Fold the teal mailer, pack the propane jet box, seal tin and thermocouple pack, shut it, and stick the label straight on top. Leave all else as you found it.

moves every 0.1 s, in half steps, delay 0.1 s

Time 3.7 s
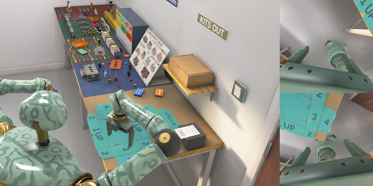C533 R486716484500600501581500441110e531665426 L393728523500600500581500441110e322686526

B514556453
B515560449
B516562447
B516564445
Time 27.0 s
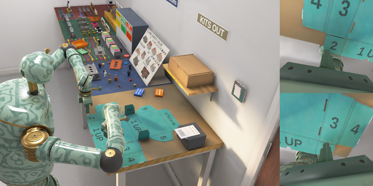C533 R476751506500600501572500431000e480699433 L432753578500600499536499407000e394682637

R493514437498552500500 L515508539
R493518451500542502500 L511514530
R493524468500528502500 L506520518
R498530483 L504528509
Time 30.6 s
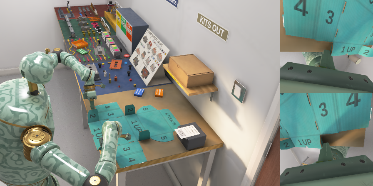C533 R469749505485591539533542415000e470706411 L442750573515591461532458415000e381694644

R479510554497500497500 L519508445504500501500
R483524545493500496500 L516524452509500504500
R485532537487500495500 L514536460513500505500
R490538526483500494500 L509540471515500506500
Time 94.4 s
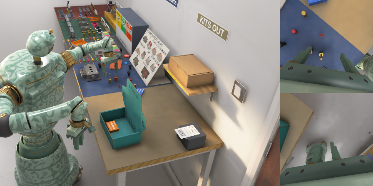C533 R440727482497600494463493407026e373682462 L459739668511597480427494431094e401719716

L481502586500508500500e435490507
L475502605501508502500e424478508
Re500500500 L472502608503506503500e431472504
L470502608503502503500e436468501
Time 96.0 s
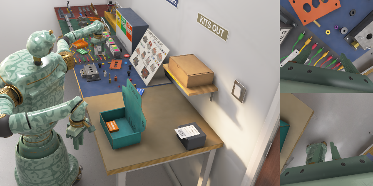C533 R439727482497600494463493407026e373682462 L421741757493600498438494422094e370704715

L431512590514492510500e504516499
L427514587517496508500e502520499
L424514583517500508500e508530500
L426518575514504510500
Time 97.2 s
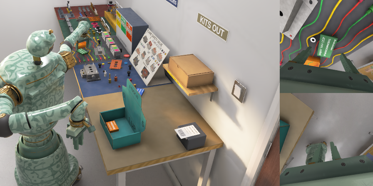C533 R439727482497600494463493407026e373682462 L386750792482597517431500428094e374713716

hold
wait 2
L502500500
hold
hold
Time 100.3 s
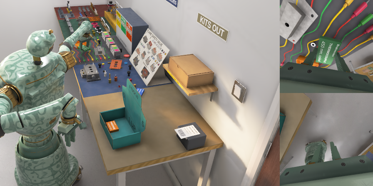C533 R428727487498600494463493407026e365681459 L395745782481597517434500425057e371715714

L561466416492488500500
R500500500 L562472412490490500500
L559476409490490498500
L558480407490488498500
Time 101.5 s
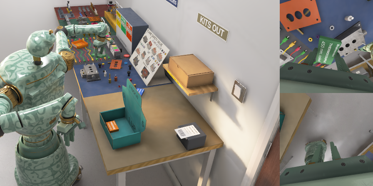C533 R428727487497600494463493407026e365680459 L431733724482598496452488413057e369685713

L542494395489488495500e528484503
L540494394491488496500e532486504
L536494393493488496500e532488504
L532496393493488496500e538492503
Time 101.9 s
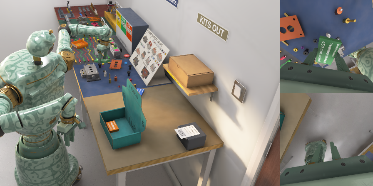C533 R428727487497600494463493407026e365681459 L441732698486598490460485410057e378680714

L530496392493488496500e544494505
L530494392493488494500e550496504
L526494391493488494500e557498503
L522494390495486495500e565502501
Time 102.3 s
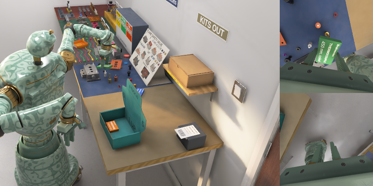C533 R428727487497600494463493407026e365681459 L448731674490598485467483407057e389678715

L522494390497486495500
L519494398495488495500
L511496437495492497500
L503498478
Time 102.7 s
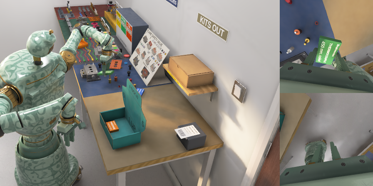C533 R428727487497600494463493407026e365681459 L452730655495599484474483405057e403679715

hold
hold
L507496452500494498500
L513494411500488498500e603538482
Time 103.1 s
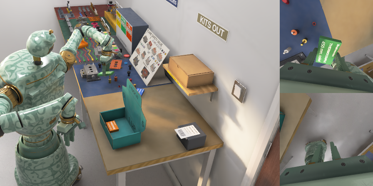C533 R428727487497600494463493407026e365681459 L452730653495598483475482405057e403679715

L512496415500490498500e611560475
L507496436500492498500e601588473
L503496447500492498500e610630453
L505496444500490498500
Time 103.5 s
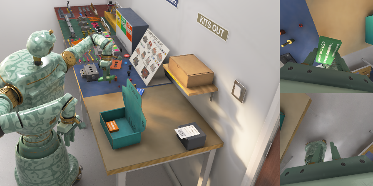C533 R428727487497600494463493407026e365681459 L454729636498599484482484403057e426692710

L512496425500488498500
L512494406503488497500
L510492398505486495500e588486400
L511492396505484495500e573462402
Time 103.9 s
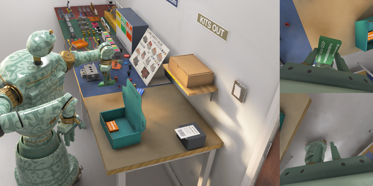C533 R428727487497600494463493407026e365680459 L458728615503599486492487401057e455709686

L513494396505482497500e560454403
L513496396505482497500e548450403
L515496395503482497500e536444402
L517498395503482497500e525444403
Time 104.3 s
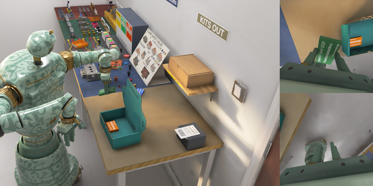C533 R428727487497600494463493407026e365681459 L461727592507599492504492400057e466697663

L521500396502482499500e516446401
L527502397502482499500e509462401
L531504398502482499500
L533506399502480499500
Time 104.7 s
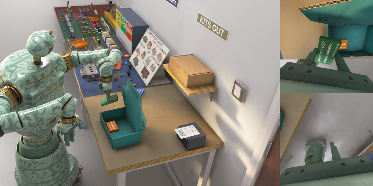C533 R428727487497600494463493407026e365681459 L466728572509600497516495401057e469689646

L536510402502480500500
L542512403500482500500
L546516404500482502500e478518396
L549520407500482502500e470524396
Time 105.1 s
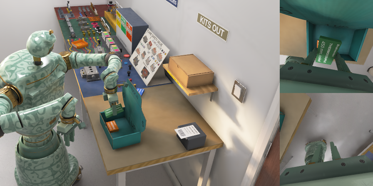C533 R428727487497600494463493407026e365681459 L477730547508600502532499405057e465688617

L545534426500486502500e468530410
L537552447500490502500
L527574474498494501500
L517592496
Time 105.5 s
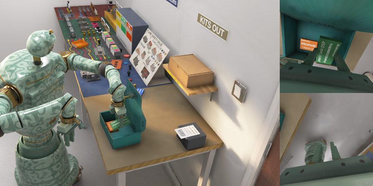C533 R428727487497600494463493407026e365680459 L485741535506600504539501408057e459695601

L513586505
L507566504
L501550502
L500538502
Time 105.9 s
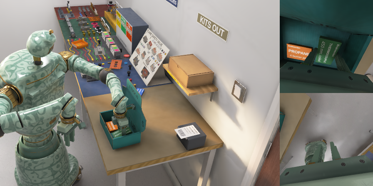C533 R428727487497600494463493407026e365680459 L486756535506600503539500408058e460705602

L500524502
hold
hold
L500504502500500500515
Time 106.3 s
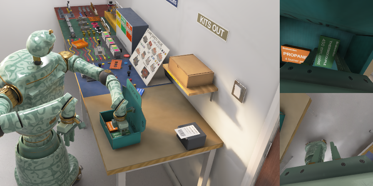C533 R428727487497600494463493407026e365680459 L486759536506600503539500408057e460706602

hold
hold
hold
L500488500
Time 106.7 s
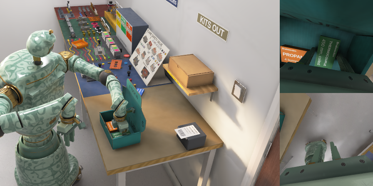C533 R428727487497600494463493407026e365681459 L486759536506600503539500408072e460706602

L498458500
L494428499
L490408498
L484406508500500498500
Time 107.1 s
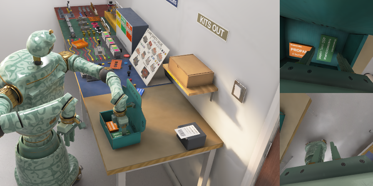C533 R428727487497600494463493407026e365681459 L486748535506600503539500408072e460702602

L476420539501502494500
L470440571502504490500
L467458593503504488500
L467468603503502488500
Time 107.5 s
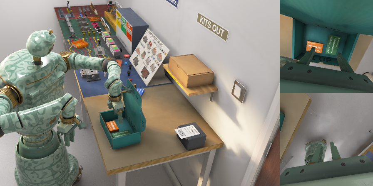C533 R428727487497600494463493407026e365681459 L480732546513599503537498407072e464690612

L469474610502502490500
L473478613504504491500e504450612
L479484614504504493500e492444611
L480488615503502495500e489470613
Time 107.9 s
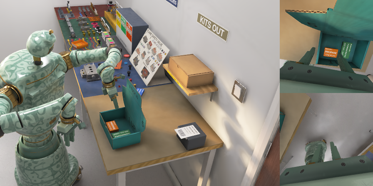C533 R428727487497600494463494407026e365681459 L473727573523597504534496406072e467678642

L484492618503502497500
L490496617503502497500
L492496617
L494500618502502499500
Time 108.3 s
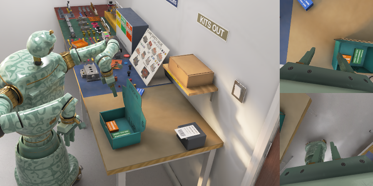C533 R428727487497600494463494407026e365681459 L471725598526597504533495406072e462679667

L500504617
L502506618502502499500
L504508618
L506508619502502499500
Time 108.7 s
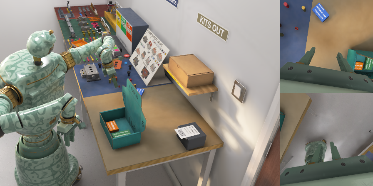C533 R428727487497600494463494407026e365681459 L471726621527596504531495405072e453684686

L509510617
L511510616502500499500
L511512616502500499500
L513512618502502499500
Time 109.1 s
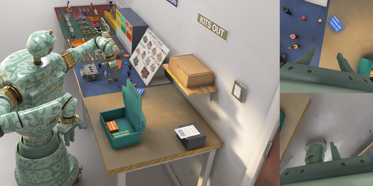C533 R428727487497600494463494407026e365681459 L473729649529596504530495405072e429699709

L514512619502502499500
L517512617504500499500
L517514617504500499500
L517514617505500497500e438540512
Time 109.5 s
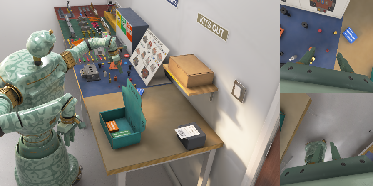C533 R428727487497600494463493407026e365681459 L476731675529595505528496404072e411708716

L516512619e449544506
L514512619503502497500e461540501
L515514617505502497500e474534498
L515514617505500497500e483534496
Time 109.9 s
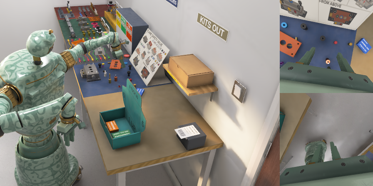C533 R428727487497600494463493407026e365681459 L479734700531595506527497404072e402716716

L513514618505500497500e489528495
L510516620505500497500e499526494
L510516620505498497500e510524492
L509516617505498497500e510514494
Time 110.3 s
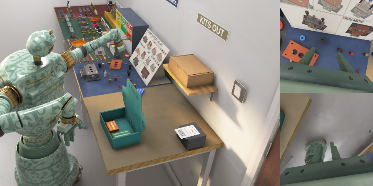C533 R428727487497600494463493407026e365681459 L481737722533594507526498404072e401721715

L505518616505500495500e508498500
L502520618e513494499
L498520619505498497500e523488499
L497520613e522470503
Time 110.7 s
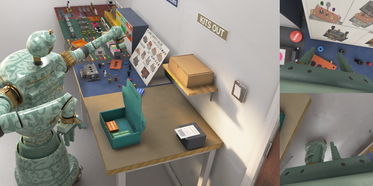C533 R428727487497600494463493407026e365681459 L482742751535593509527499404072e406721714

L493522603505496497500
L490520590
L491516572502498499500
L492514560502498500500
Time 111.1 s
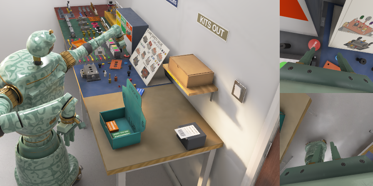C533 R428727487497600494463493407026e365681459 L481746769536593510528499404072e411715715

L493514556502496500500
L493510546
L494504525
hold
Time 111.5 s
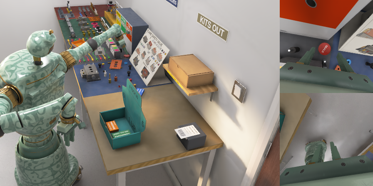C533 R428727487497600494463493407026e365681459 L480749778536593510529499404072e421706713

hold
L500500502
hold
hold
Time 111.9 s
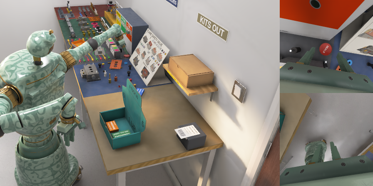C533 R428727487497600494463493407026e365681459 L480749779536593511529500404072e421705712

L504512501
L508526502
L507528504
L506524501e528486486
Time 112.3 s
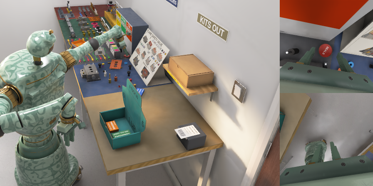C533 R428727487497600494463493407026e365681459 L481754779536593511529500404072e425704711

L503520503502500499500e526492486
L501516504e514500491
Le505500495
L500500500
